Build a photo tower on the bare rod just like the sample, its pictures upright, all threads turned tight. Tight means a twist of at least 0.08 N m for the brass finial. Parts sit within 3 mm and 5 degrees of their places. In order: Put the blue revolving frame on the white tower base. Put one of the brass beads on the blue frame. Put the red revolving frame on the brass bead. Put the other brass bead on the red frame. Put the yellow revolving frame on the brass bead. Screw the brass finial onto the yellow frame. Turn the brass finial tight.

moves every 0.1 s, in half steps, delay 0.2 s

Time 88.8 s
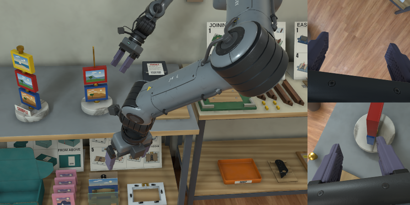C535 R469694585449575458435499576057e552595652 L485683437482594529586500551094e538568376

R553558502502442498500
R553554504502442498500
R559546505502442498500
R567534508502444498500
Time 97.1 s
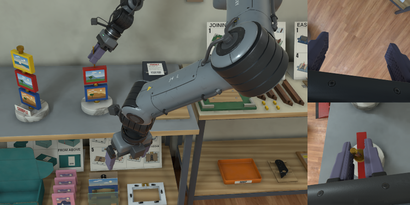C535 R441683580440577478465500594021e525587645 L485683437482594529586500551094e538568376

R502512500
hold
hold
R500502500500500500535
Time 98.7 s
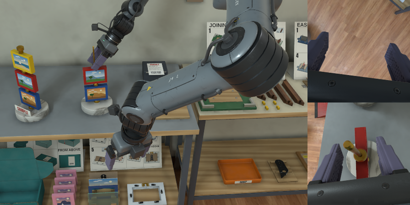C535 R442687580440577478465500594056e525589644 L485683436482594529586500551094e538568376

R546472511500502500500
R557484508500504500500
R571506502500506500500
R578522499500508500500
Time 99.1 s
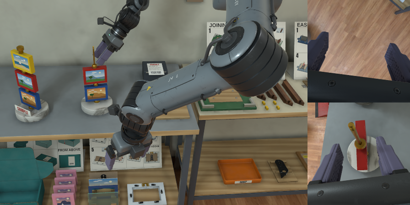C535 R449681582439576478466499594056e530585649 L485683437482594529586500551094e538568376

R586536496498508502500
R586542494498508502500
R588544494500510502500
R588542492500510502500
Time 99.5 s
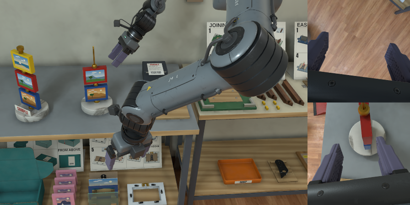C535 R466684582438576481471500596056e539587652 L485683437482594529586500551094e538568376

R588544492500510502500e525536487
R588544494500510502500e522540481
R586544496498510502500e526544479
R588544494498510502500e527548475
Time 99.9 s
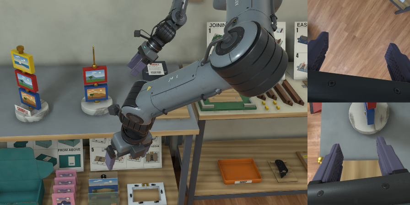C535 R485694581436575486478500598056e545594651 L485683437482594529586500551094e538568376

R588542494500512502500
R586542492500510502500
R578538495500508502500
R564532497500508502500
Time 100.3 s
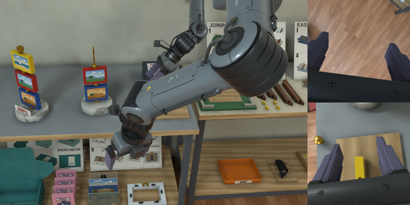C535 R502703580434575490485500599056e552604646 L485683437482594529586500551094e538568376

R546522497500506502500
R530514497500504502500
R514508500
hold
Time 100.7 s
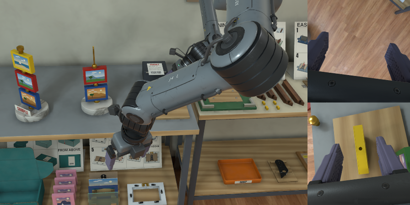C535 R519711579433574494491500600056e558612640 L485683436482594529586500551094e538568376

hold
hold
R498506500500500500488
R496516500
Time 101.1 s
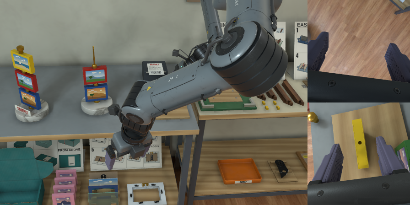C535 R521712579432573495492500600056e559613639 L485683437482594529586500551094e538568376

R496530498
R496542500500502500500
R496548500e493522473
R496550500
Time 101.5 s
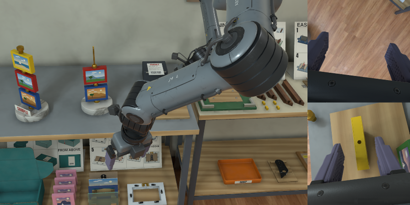C535 R520717579432573495492500600045e559615638 L485683437482594529586500551094e538568376

R496542500
R500532500
R500520500
R500512500
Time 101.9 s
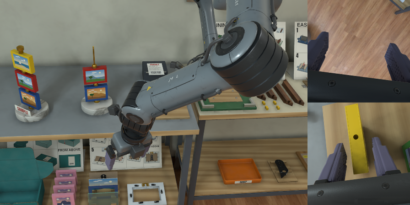C535 R519726579432573495493500600044e558619632 L485683437482594529586500551094e538568376

hold
hold
hold
hold
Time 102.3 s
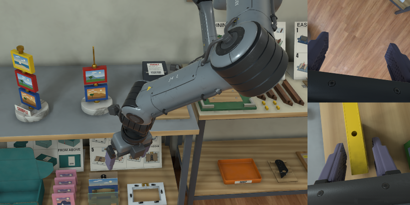C535 R519729579432573495493500600044e558621630 L485683437482594529586500551094e538568376

R500500500500500500460
R500500500500500500460
R500500500500500500460
hold
hold
R500500500500500500469
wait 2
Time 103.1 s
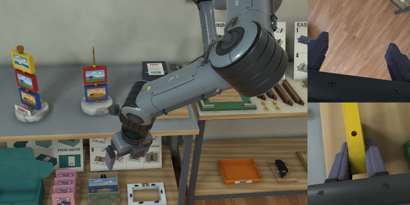C535 R519729579432573495493500600024e558620630 L485683437482594529586500551094e538568376

R500494500
R498486500
R492472501
R484456498
R468440498500498500500
